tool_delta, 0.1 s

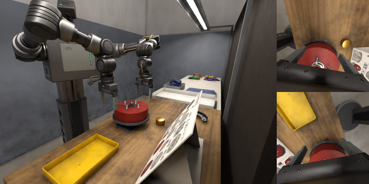R -153 259 653, 1 100 1, -71 0 70, 110. L 38 259 839, -2 100 -2, 71 0 -71, 110. Base. Camera 425, 0 27 96, 100 -2 0

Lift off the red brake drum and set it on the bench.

R461497502500499500500 L499498501501500499500 B500500500
